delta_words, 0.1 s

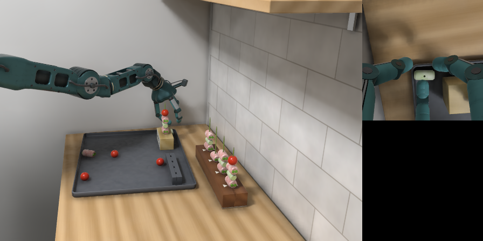R -19 517 1416, 38 92 3, -38 19 -91, 32, tips 0 -24 153, 21 12 152, -21 12 152. Base. Camera 587, 0 35 94, 100 -1 0

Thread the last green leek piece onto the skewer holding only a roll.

R left 2 down 3 near 1 close 1t500501500i499500500m500500500
